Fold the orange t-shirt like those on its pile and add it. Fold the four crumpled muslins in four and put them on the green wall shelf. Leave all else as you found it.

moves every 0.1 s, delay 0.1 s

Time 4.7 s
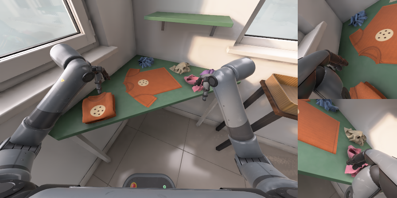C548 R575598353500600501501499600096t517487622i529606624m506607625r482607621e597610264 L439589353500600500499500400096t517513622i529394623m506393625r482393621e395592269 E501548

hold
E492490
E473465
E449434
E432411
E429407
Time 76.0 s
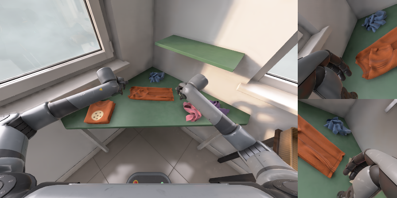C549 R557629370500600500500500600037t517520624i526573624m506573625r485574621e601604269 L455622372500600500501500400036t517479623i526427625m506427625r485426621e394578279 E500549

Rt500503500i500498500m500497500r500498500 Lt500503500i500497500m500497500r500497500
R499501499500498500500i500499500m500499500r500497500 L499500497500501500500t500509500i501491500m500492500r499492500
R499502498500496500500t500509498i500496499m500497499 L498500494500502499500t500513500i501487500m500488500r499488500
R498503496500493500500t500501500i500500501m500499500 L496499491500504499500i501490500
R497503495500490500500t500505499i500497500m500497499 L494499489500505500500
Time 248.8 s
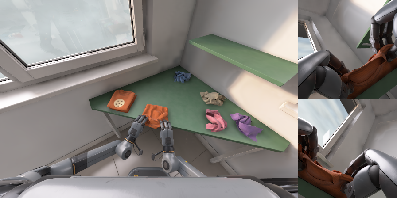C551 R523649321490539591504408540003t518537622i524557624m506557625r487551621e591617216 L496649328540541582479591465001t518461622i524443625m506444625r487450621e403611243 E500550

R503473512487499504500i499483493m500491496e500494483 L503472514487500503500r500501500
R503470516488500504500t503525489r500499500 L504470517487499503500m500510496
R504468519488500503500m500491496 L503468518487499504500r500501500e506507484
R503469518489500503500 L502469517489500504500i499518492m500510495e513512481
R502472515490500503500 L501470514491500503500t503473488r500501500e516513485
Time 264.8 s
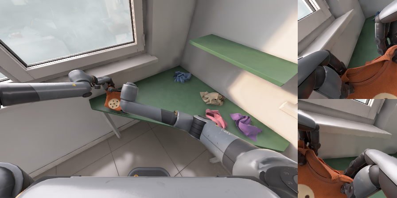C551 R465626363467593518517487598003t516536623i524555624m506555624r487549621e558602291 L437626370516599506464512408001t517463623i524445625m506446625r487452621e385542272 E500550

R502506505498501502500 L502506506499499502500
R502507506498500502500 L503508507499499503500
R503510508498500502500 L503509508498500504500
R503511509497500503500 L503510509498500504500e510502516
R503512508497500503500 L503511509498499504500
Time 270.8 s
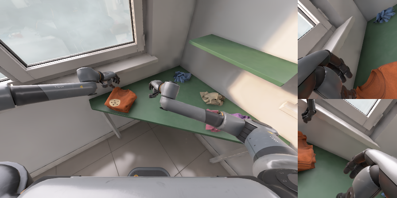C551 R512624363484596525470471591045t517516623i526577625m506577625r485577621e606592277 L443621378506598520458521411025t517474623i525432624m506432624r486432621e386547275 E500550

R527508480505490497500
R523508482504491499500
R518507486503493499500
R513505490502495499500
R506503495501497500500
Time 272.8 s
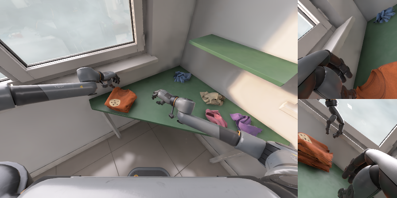C551 R513635358457581539440441554018t517527623i525562625m506562625r486559621e609599263 L443621378506598520458521411025t517474623i525432624m506432624r486432621e386547275 E500550

R486507505505491507500t500504500i500495500m500494500r501494499
R486507505505491507500t500505500i500495500m500494500r500495499
R487507505505490508500t500505500i500495500m500494500
R488507506505490508500t500505500i499495500m500495500
R487507506504490508500t500505500i500496500
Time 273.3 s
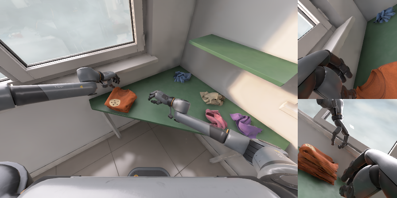C551 R505638360439570537440429536004t517534623i524555625m506553625r487552621e602603269 L443621378506598520458521411025t517474623i525432624m506432624r486432621e386547275 E500550

R487507506504491507500t500505500
R488507505504491507500t500505500
R489505504503492506500t500505500
R492504503502494505500t501506498i500496498m500498499
R495503502501497503500t502514494i499491496m500496497
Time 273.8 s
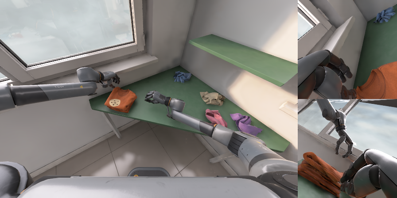C551 R498641362425559530445419522000t517540624i524552625m506551625r487552620e592605276 L443621378506598520458521411025t517474623i525432624m506432624r486432621e386547275 E500550

R498502501500498501500t501507497i500495498m500498498
Rt500502499i500498499m500500499
R500499500500500500500
hold
R500500500m500499500 L501500500t500502500i500498500m500498500r500498500
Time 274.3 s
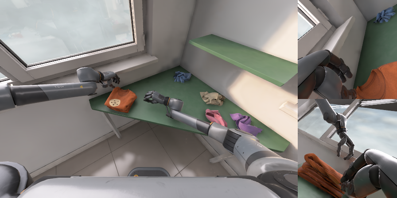C551 R497642363423557529446418520000t516541623i524552624m506551624r487552620e591605277 L443621378506598520458521411025t517474623i525432624m506432624r486432621e386547275 E500550

R498501501500500499500t501499500i500501500m500502501r500503501 L505501499499499501500
R496502502499499498500t500494501i501507501m500508501r499507501 L511504499497497501500
R494504504499498497500t500491501i501508500m500510501r499510500 L517507499495495500500
R492506505498498496500i501509500m500509500 L521511498493493500500e510503515
R489507506498498495500 L524516497493493501500e513506518
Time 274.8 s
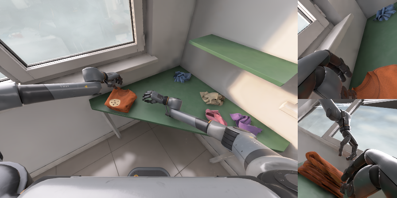C551 R494644364425561526442421520010t516533624i525559624m506560625r486560621e589603281 L449624377504599513465514408029t517476623i526430624m506430624r485430621e389548280 E500550

R487508506498498494500r500502500 L524520497494493502500e515510519
R487507506498499495500 L519522497495495502500
R489506505499499495500 L515522498496496501500
R491505503499499496500 L510518499497497501500
R494503503499499497500 L507513499
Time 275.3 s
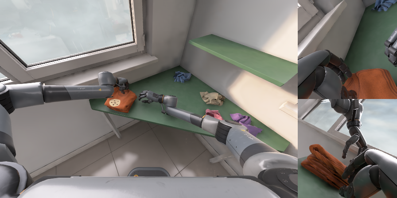C551 R488647367430568522435427521014t516532624i525563625m506562625r486562621e584601286 L459635375501600504473504404029t517476623i526430624m506430624r485430621e395554288 E500550

R497502501 L502507499
L501502499
hold
hold
hold
L500502500
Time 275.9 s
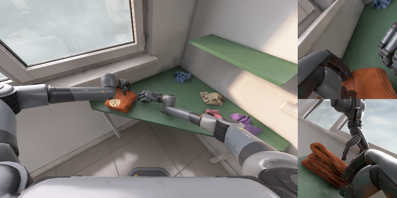C551 R487648367431569522434428521014t516532624i525563625m506562625r486562621e583601287 L460637375501600504473504404029t517476623i526430624m506430624r485430621e396556288 E500550

R500500500 L500505500
L500506500
L500506500499499500500
L500506499
L500506499
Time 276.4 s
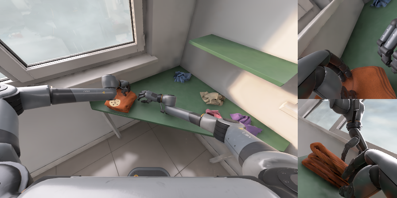C551 R487648367431569522434428521014t516532624i525563625m506562625r486562621e583601287 L460640375501600503474503403029t517476623i526430624m506430624r485430621e397557289 E500550

L500506500
L500505500
L501505500
L501505500
hold
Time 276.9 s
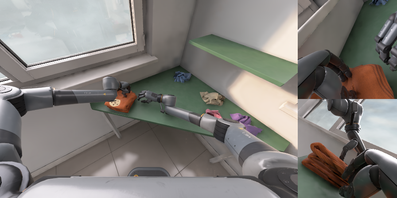C551 R487648367431569522434428521014t516532624i525563625m506562625r486562621e583601287 L460642375501600503474503403029t517476623i526430624m506430624r485430621e397559289 E500550

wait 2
R499500500
R498500500
R496500501 Lt500501500
R495500501
R495501501500500501500
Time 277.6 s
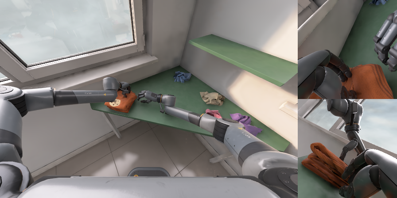C551 R486648367431569522434428521014t516532624i525563625m506562625r486562621e581601288 L460643375501600503474503403029t517476623i526431624m506430624r485430621e397559289 E500550

R495501500
R494500500
R494500501
R494500501500500501500
R495500501
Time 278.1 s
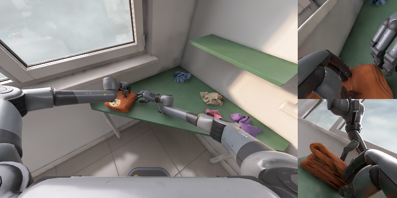C551 R483648368430569521435427521014t516532624i525563625m506562625r486562621e579602288 L460643375501600503474503403029t517476623i526431624m506430624r485430621e397559289 E500550

R494500500501500501500
R494500501 Lt499500500
R495500501500500501500
R495500501500500501500 Lt499500501
R494500501
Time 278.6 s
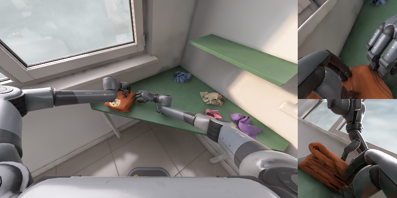C551 R480648368429567522436426520014t516532624i525563625m506562625r486562621e576602288 L460643375501600503474503403029t516476623i526431624m506430624r485430621e397559289 E500550

R494500501500500501500
R494500501501500501500
R494500502501500501500
R495500502500500501500
R495500502500500502500 Lt500501499
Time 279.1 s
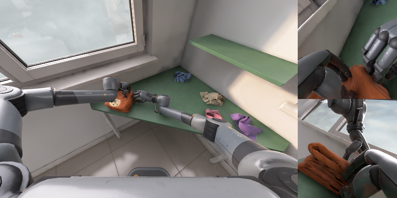C551 R477648369428565522437424519014t516532624i525563625m506562625r486562621e572603289 L460643375501600503474503403029t516476624i526431624m506430624r485430621e397559289 E500550

R494499501
R494500501501500501500 Lt501501499
R495500501501501501500
R494500501500500502500
R494500501500500502500m500502501 Lr500502500
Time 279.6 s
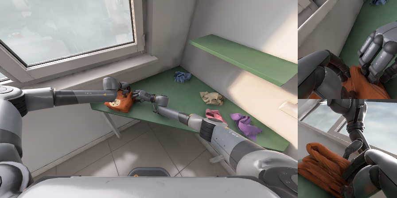C551 R474648370426563523440422519014t516532624i525562625m506561624r486562621e568604289 L460643375501600503474503403029t517476623i526431624m506430624r485430621e397559289 E500550

R495500502501500501500m500503501 Lt501495500i500502500m500501500r500505500
R496501501 Lt501491499i500504500m500502500
Rm500504502 Li500504499
Li500504499m500502500r500503500
Lt500499500i500502500m500502500r500503500
